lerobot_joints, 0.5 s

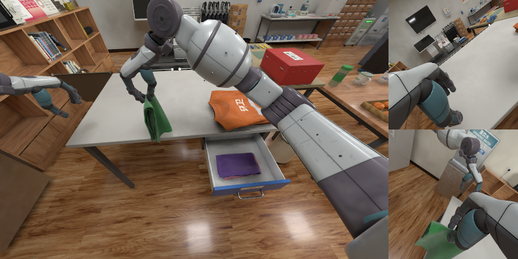R joints 101 19 -56 101 86 -84 -15, 653 136 1062, 1 0 -100, 1 100 0, 4, tips 21 43 153, 30 68 154, 6 66 154. L joints 89 85 -55 114 75 -52 20, 692 457 1012, 13 -3 -99, -97 21 -13, 53, tips 21 -21 154, 30 -95 155, 6 -95 154. Torso joints 400. Base. Head -6 49. Camera 226 -8 1347, 66 -6 -75, -10 -100 0
{"right_j1.pos": 101.3, "right_j2.pos": 19.0, "right_j3.pos": -55.6, "right_j4.pos": 101.0, "right_j5.pos": 85.6, "right_j6.pos": -83.9, "right_j7.pos": -14.8, "right_grip.pos": 3, "right_thumb_x.pos": 21.4, "right_thumb_y.pos": 42.8, "right_thumb_z.pos": 152.7, "right_index_x.pos": 29.6, "right_index_y.pos": 67.5, "right_index_z.pos": 154.0, "right_middle_x.pos": 5.9, "right_middle_y.pos": 66.4, "right_middle_z.pos": 154.1, "left_j1.pos": 89.0, "left_j2.pos": 85.1, "left_j3.pos": -55.2, "left_j4.pos": 114.1, "left_j5.pos": 75.4, "left_j6.pos": -51.7, "left_j7.pos": 20.2, "left_grip.pos": 45, "left_thumb_x.pos": 21.0, "left_thumb_y.pos": -21.2, "left_thumb_z.pos": 153.7, "left_index_x.pos": 29.7, "left_index_y.pos": -94.7, "left_index_z.pos": 154.9, "left_middle_x.pos": 6.1, "left_middle_y.pos": -94.7, "left_middle_z.pos": 154.3, "t1.pos": 399.6, "forward.pos": 0.0, "left.pos": 0.0, "turn_left.pos": 0.0, "pan.pos": -5.6, "tilt.pos": 48.8}

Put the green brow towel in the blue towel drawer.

{"right_j1.pos": 99.2, "right_j2.pos": 24.2, "right_j3.pos": -53.7, "right_j4.pos": 109.7, "right_j5.pos": 87.1, "right_j6.pos": -84.9, "right_j7.pos": -11.8, "right_grip.pos": 0, "right_thumb_x.pos": 24.5, "right_thumb_y.pos": 69.0, "right_thumb_z.pos": 142.6, "right_index_x.pos": 29.5, "right_index_y.pos": 51.9, "right_index_z.pos": 147.2, "right_middle_x.pos": 6.8, "right_middle_y.pos": 58.2, "right_middle_z.pos": 149.7, "left_j1.pos": 89.1, "left_j2.pos": 85.1, "left_j3.pos": -55.2, "left_j4.pos": 114.1, "left_j5.pos": 75.3, "left_j6.pos": -51.8, "left_j7.pos": 20.3, "left_grip.pos": 44, "left_thumb_x.pos": 20.9, "left_thumb_y.pos": -21.4, "left_thumb_z.pos": 153.7, "left_index_x.pos": 29.6, "left_index_y.pos": -95.2, "left_index_z.pos": 154.0, "left_middle_x.pos": 6.3, "left_middle_y.pos": -95.0, "left_middle_z.pos": 154.0, "t1.pos": 399.6, "forward.pos": 0.2, "left.pos": 0.0, "turn_left.pos": 0.0, "pan.pos": -5.7, "tilt.pos": 48.8}
